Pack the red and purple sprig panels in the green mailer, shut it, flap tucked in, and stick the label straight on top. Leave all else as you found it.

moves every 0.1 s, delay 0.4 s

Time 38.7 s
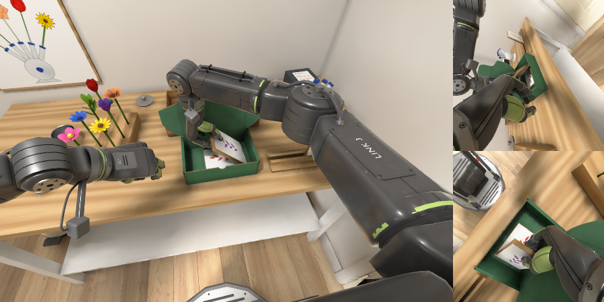C550 R491619361570570513431571487007t515535624i524557625m506557625r490543556l478542551e537562323 L450609320486591540406500466011t515466625i524440626m506441625r490460566l479461560e371559253

R492506498499500505500t500505499i500497499m500498499
R493507498499500506500t500499500i500501500m500501500
R495507498499500508500t500497500i499503500m500503500
R498507498498500509500t500495500i500505500m500505500
R498508498498500509500t500483499i500517499m500517499r500498504l501499504
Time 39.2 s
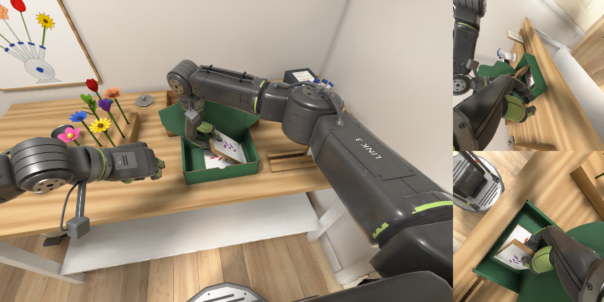C550 R488621361566574513428567486008t515534624i524558626m506558625r490543556l478542551e537563323 L450609320486591540406500466011t515466625i524440626m506441625r490460566l479461560e371559253

R499509498498500510500t500477500i500524500m500524500l500499503
R499509498498500511500t500482500i501519500r500498507l501498505
R500510499498500511500i499513499r500500504l500499503
R501511499498500511500r500500504
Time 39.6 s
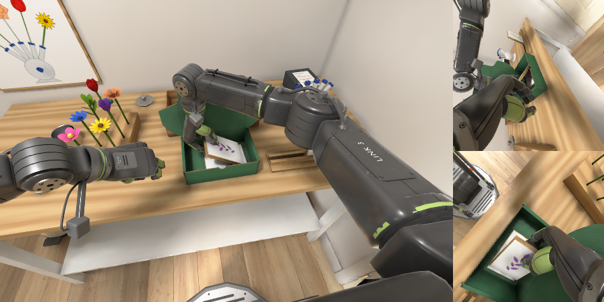C550 R486625361558581511421559485023t515527624i524565626m506566625r490543557l478541552e540566323 L450609320486591540406500466011t515466625i524440626m506441625r490460566l479461560e371559254

R502512499498500511500l500500502
R503513499498500512500r500500502
R504514499498500512500i500499501r500500502l501500502
R504513500498501512500
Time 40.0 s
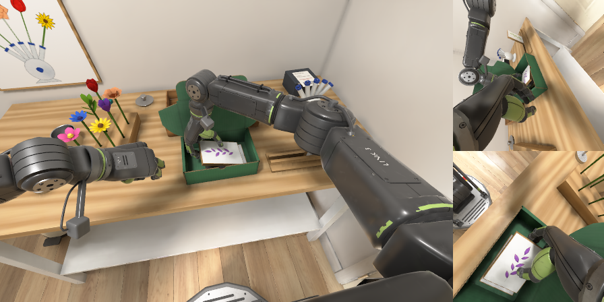C550 R485630360544589508412545483062t515509624i524587625m506584625r490541563l478539556e547572323 L450609320486591540406500466011t515466625i524440626m506441625r490460566l479461560e371559253

R502507500i500497501r500499501l501500501
R501502499500500503500i500497500e503499500
R501499499t500502500i501500500l500500501e501497501
Rt500507500i500498500m500497500r500500499l500500499
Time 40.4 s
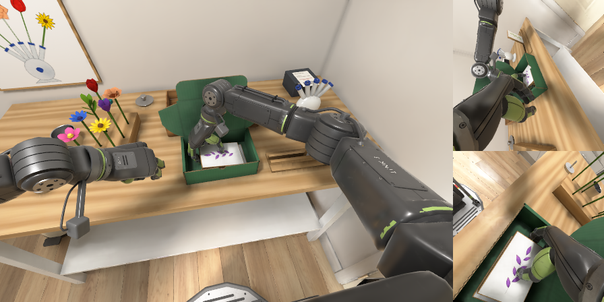C550 R486636360528596505406528482062t515509624i523588625m506585625r490541565l478539559e554578321 L450609320486591540406500466011t515466625i524440626m506441625r490460566l479461560e371559253

R502497499t501513499i500495500m500494499r500500497l500500498 L502499500t500494500i500505500m500505500
R505489500t501519498i499492500m500491498 L506501504
R508479501t501519498i499492500m500491498r500500497l501501497 L511502509499501500500t500494500i500506500m500505500
R507465501t501517497i500490499m500490498r500500497 L515504513498503500500t500495500i500506500m500505500
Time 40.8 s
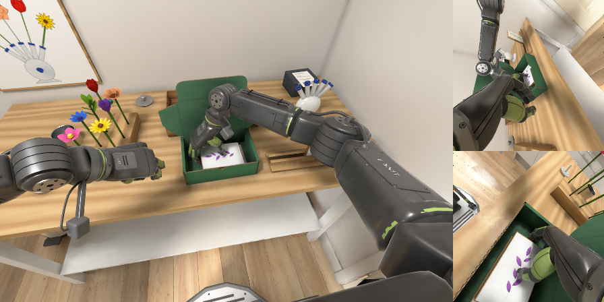C550 R486637360525597505405526482062t515509624i524587625m506585625r490540566l478539559e555578321 L450609320486591540406500466011t515466625i524440626m506441625r490460566l479461560e371559253

R505454500499500501500t501512498i500490499m500490499l501501498 L518504517499504500500t501489496i499506498m500505498r500500499l500500499
R514451502498500504500t500509498i500491499m500491499r500500497l500500498 L520504521499504500500t503475489i497513494m499512494r500500497l500500497
R525454504496500507500t500507499i500493499m500493500l500500498 L522504523498504500500t503471485i496514493m499514492
R524463503497500506500t500506499i500494499m500493500r500501497l500500498 L519503519498503499500t502481492i497510496m499509495r500500497l501499497
